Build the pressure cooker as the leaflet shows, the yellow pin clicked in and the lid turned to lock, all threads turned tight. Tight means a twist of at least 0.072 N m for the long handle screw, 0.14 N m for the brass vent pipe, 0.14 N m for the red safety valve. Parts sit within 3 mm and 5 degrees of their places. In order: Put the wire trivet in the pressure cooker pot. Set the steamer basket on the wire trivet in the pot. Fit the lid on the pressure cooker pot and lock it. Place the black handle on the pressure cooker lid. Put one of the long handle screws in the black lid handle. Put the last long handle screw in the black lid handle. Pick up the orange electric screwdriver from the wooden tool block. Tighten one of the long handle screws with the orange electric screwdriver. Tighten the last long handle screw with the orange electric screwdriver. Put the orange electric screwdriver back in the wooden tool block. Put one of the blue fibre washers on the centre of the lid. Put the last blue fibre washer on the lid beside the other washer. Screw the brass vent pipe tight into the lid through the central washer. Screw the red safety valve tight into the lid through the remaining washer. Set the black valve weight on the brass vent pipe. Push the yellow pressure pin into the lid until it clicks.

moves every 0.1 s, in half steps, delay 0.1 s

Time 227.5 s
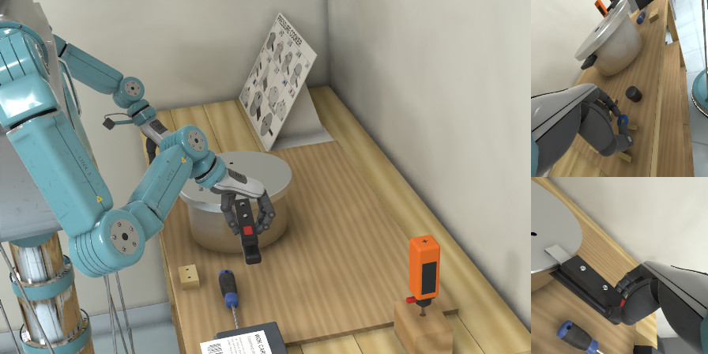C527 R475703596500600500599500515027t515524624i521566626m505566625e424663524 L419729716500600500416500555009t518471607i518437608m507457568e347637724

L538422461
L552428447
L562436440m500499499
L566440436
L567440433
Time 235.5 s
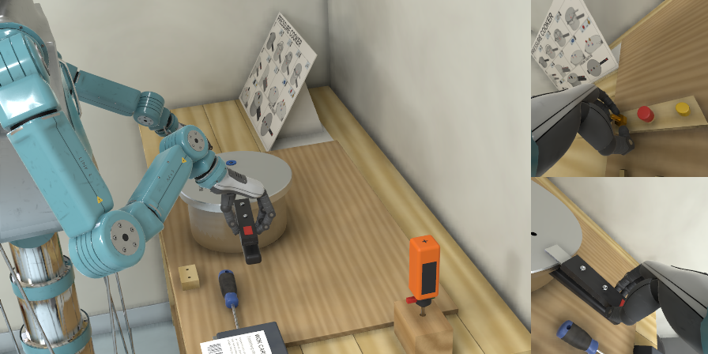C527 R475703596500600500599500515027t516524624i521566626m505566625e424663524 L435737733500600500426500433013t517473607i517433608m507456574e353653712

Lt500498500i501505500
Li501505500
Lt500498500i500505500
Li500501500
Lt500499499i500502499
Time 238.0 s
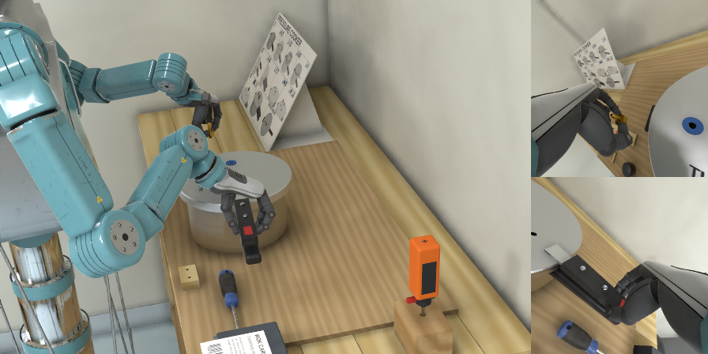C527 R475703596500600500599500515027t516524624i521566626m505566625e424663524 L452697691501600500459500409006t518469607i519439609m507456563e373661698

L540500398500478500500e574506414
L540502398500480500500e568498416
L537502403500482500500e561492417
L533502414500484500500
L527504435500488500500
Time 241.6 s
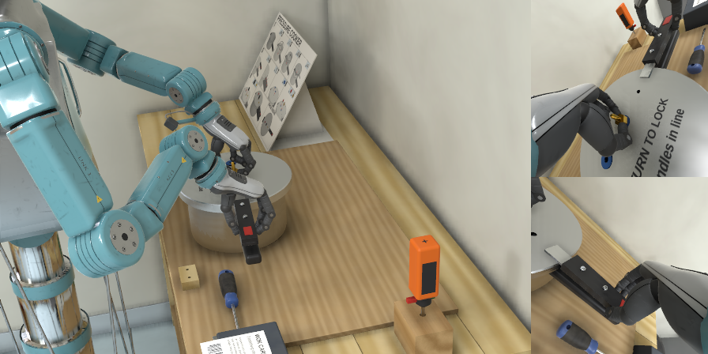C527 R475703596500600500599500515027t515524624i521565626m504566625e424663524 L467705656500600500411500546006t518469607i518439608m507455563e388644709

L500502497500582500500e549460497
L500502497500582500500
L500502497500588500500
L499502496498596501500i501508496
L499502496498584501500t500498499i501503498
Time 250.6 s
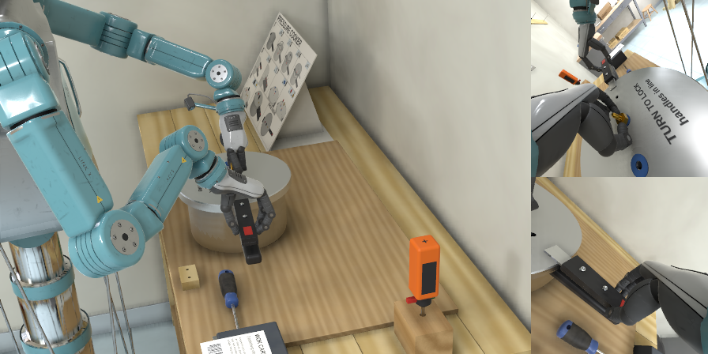C527 R475703596500600500599500515027t515524624i521565625m504566625e424663524 L467705656500600500483500599008t517469606i518437607m507455563e404636704

L499500498500522500500
L500500500501476502500t500502500i500498500e485498520
L500502503503438500500t500502500i500497500
L498502504502414499500t500502500i500498500
L498500504499408498500t500502500
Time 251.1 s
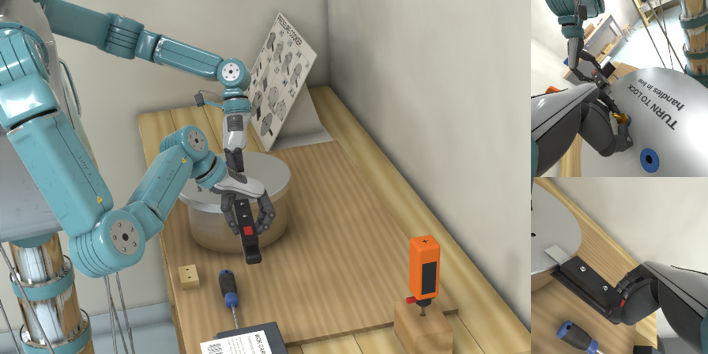C527 R475703596500600500599500515027t515524624i521565625m504566625e424663524 L467705655500600501489499599011t517471606i518435607m507455563e405635703

L498498501499414498500e450506540
L498500501499418498500m500501505e454524519
L500500500497418500500m500501506
L500498503498418501500i499499501m500500506
L500498503500414500500m500500506
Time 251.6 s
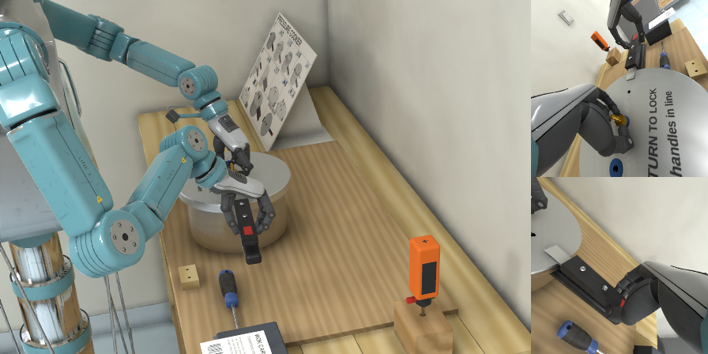C527 R475703596500600500599500515027t515524624i521565625m504566625e424663524 L467705656499600500422500562013t517473606i518434607m507456566e392639711

L500500503502402499500
L500500503502394499500
L500500503502390499500m500500502
L498500501502390499500
L496502501503390500500
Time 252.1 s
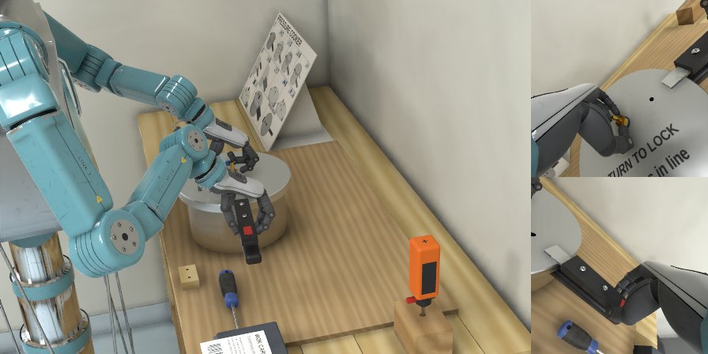C527 R475703596500600500599500515027t515524624i521565625m504566625e424663524 L466705656500600499402500478013t517473606i517433608m507456572e386654699

L496502498501392502500i500504500m499500501e536526399
L497502497501396502500t500498499i500502499
L497500497501406502500t501495499i501505498m500500498
L495500497503426503500t501492498i501506497m500500497
L496500498503460503500t501492498m500500497
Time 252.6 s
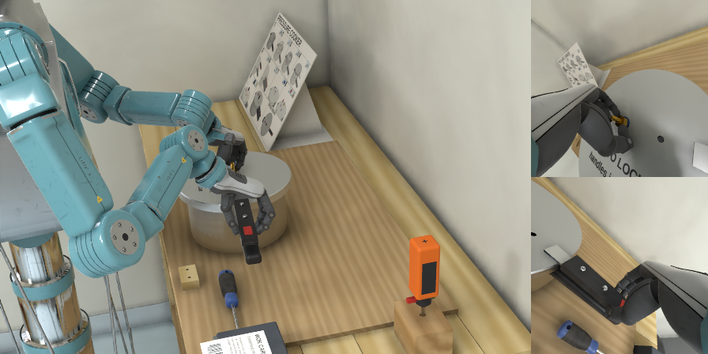C527 R475703596500600500599500515027t515524624i521565625m504566625e424663524 L466705656501600499461499408011t517472606i518436607m506456573e394661674

L501500502501506502500i501504499m500500497
L503500503500550500500i501505499m500500497
L503502503500582500500t500494498i501506498m500500497e469500582
L503502503500598500500t500494498m500500497
L504502502500606500500t500495498i501505498m500500497
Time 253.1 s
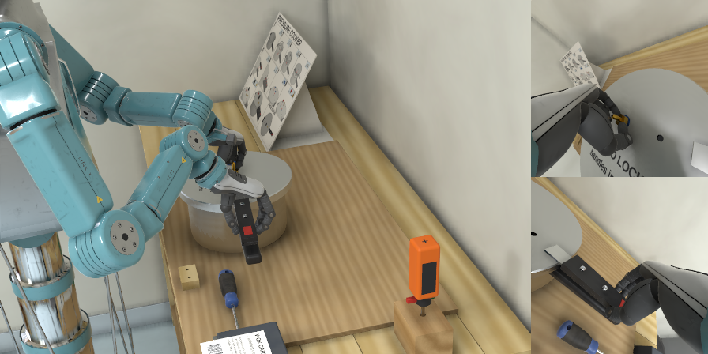C527 R475703596500600500599500515027t516524624i521565625m504566625e424663524 L466705656500600500448500415006t518469606i518438607m506456568e392661677

L503502500500610500500t499496499i500503499m500500497e468468603
L502502499500612500500t499497499m500500497
L502502499498610501500t499498499i500502499m500499499
L502504499498610501500t499499499i500501499m500500501
L500504497498606501500i500501500m500500503
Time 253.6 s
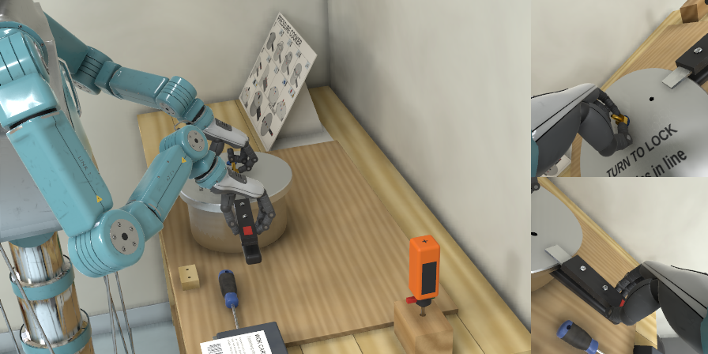C527 R475703596500600500599500515027t516524624i521565625m504566625e424663524 L467705656500600500400500496006t518468606i518438607m506456564e386652702

L502502499498596501500t499500500m500501504
L502500499498588501500
L502500499499584498500m500500503e547448511
L502500499499582498500
L502500499500582500500
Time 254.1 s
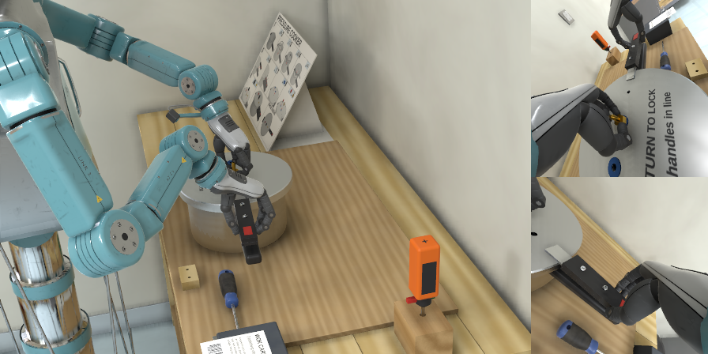C527 R475703596500600500599500515027t515524624i521565625m504566625e424663524 L467705656500600501432499573006t518468606i518437608m506457568e394637711

L502500496498588501500m500500502
L501500494498592501500i500501499m500500501
L499500496499580498500i500501500
L499500496499560498500t500501500i500499500m500500499
L499500496500534500500i500498500
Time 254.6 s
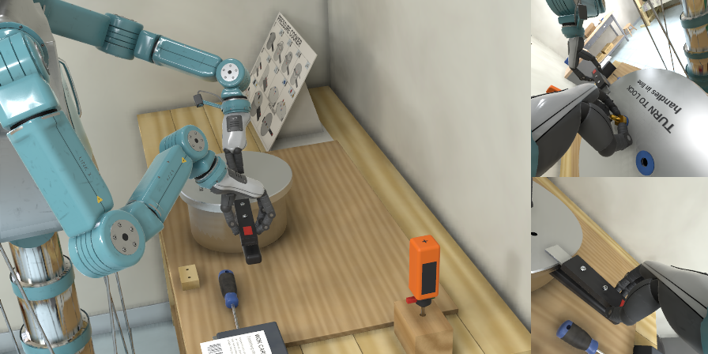C527 R475703596500600500599500515027t515524624i521565625m504566625e424663524 L467705655500600500501500600007t518469606i518437608m506456570e407635700

Lt500502500i500497500
Lt499503500i499497500
L500500500
L500500500502496499500t499502500i500498500
L501500502502476499500t499501499i500499500
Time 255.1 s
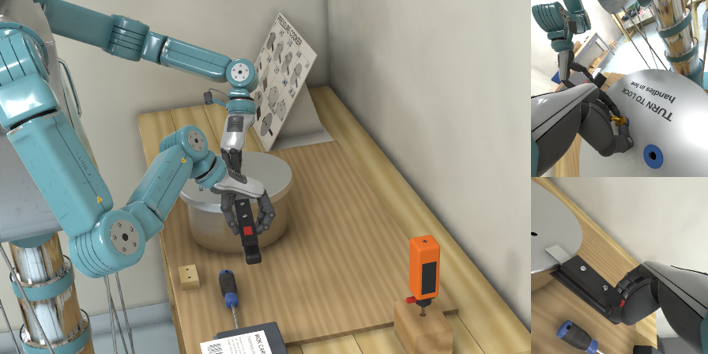C527 R475703596500600500599500515027t515524624i521565625m504566625e424663524 L467705655500600499516501599012t517472606i517434608m506456569e410635696

L500502503501452502500e467502542
L499502506500426500500
L499502506500410500500t501500500m500500502
L500500503500410500500t501500501m500500503
L498500501498416501500m500500503e453512531
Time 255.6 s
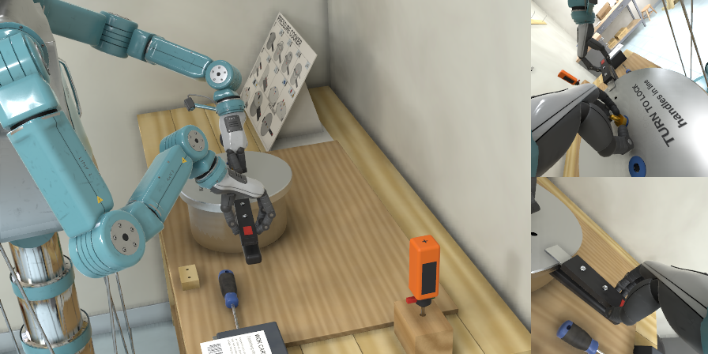C527 R475703596500600500599500515027t515524624i521565625m504566625e424663524 L467706656500600501467499594014t517473606i517433608m506457569e401635707

L498498501497418500500m500500503e450530515
L498500501499418498500
L500500503500418500500
L500500503500410500500
L500500503502400499500
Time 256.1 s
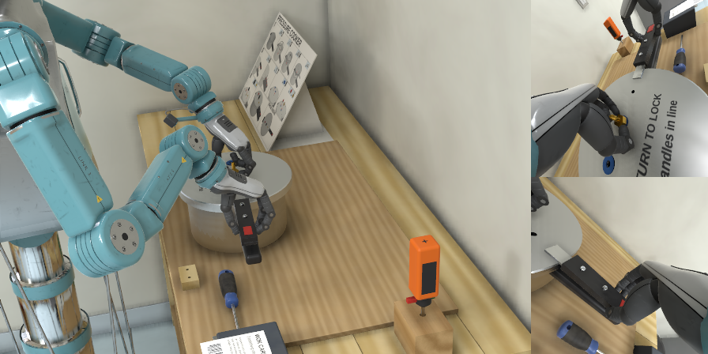C527 R475703596500600500599500515027t515524624i521565625m504566625e424663524 L466705656499600500411499546014t517473607i517433608m506457573e389642710

L498500504502392499500
L497500503502390499500
L498502501501390502500m500500501e520548407
L497502500501390502500t500499500i500501500
L496502498501392502500t500497500
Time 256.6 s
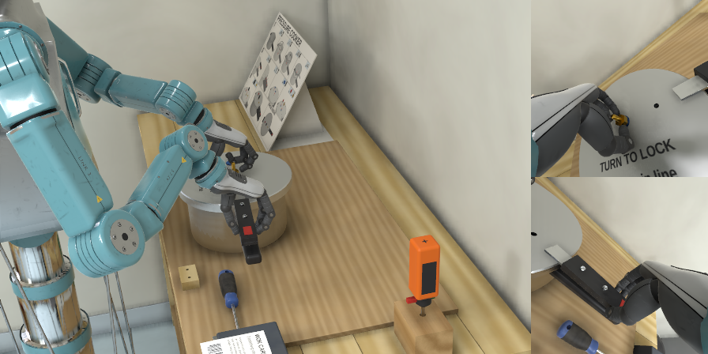C527 R475703596500600500599500515027t515524624i521565625m504566625e424663524 L466705656500600499411500454014t517473607i517433608m506457574e387658693

L493502498503396503500t500497499i500503499m500500499e542510399
L495502497503412503500t500499500i500503500m500499500
L497500497503432503500t500499499i500502499
L499500498501472502500t500497499i500503499m500500498
L500500500501520502500t501494498i501505498m500500497
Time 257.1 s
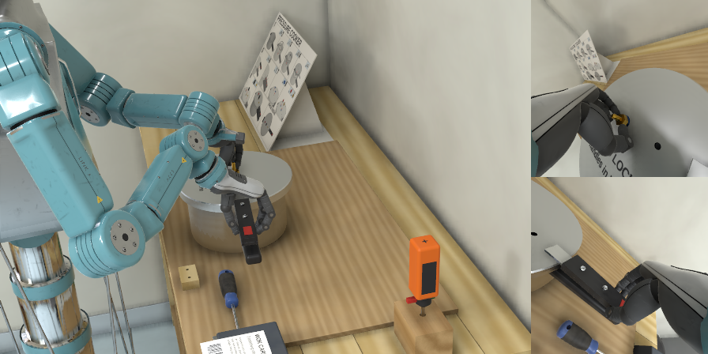C527 R475703596500600500599500515027t516524624i521565625m504566625e424663524 L465705656501600499475499403011t517472606i518436608m506456574e396660670

L500502503501562502500t501493498i501506498m500500497
L501502504500588500500t501493498m500500497e465498587
L503502503500602500500i501505498m500500497
L503502503500608500500m500500497
L503502500500610500500m500500497e471466601
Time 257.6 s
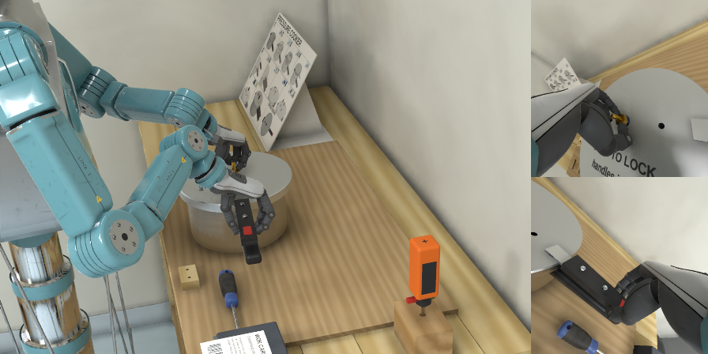C527 R475703596500600500599500515027t516524624i521565625m504566625e424663524 L466705656500600500428500430007t518469606i518438607m506456569e390660684

L503502500500610500500t501495498m500500497
L503502497498610501500i501504498m500500497
Rt501521495m500496499 L502502496500610503500t500496499i500504499m500500497
L502502496498602501500t500497499i500503499
L500502497497590500500m500499498
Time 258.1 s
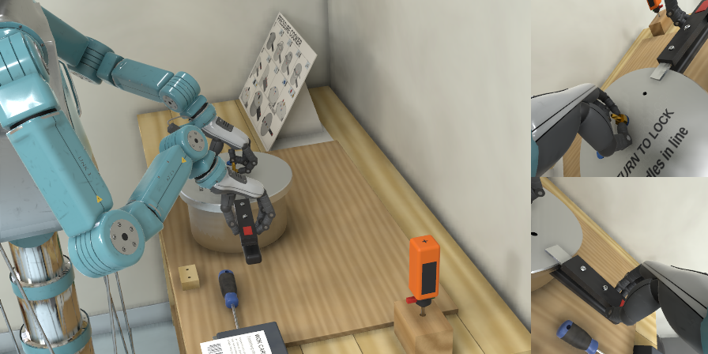C527 R475703596500600500599500515027t515524624i521565625m504566625e424663524 L467705656499600501403499523007t517469606i518437607m506456565e387648707

L502502499500584500500t501498499
L502502499500582500500i500502499m500499500e548452502
L500502497500580500500m500500501
L500502497500582500500
L499502496498592501500i500503499
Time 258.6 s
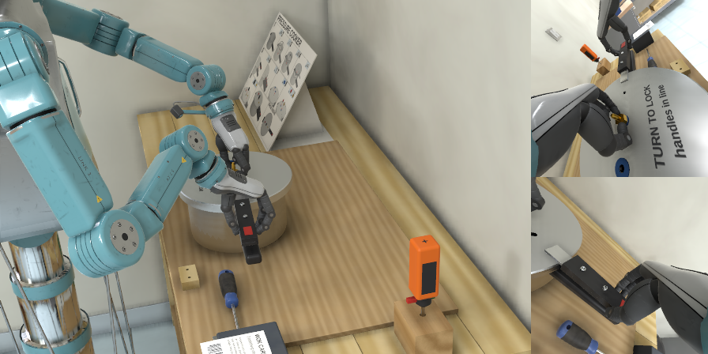C527 R475703596500600500599500515027t515524625i521565625m504566625e424663524 L467705656500600501446500584007t518469606i518437607m506455563e397635710

L498500494498592501500t500499500i500502500
L498500494498574501500t500499500i500501500
L498500494500542500500t500501500i500499500
L497500497500496500500t500502500i500498500
L497502500501452502500t500503501i500497500
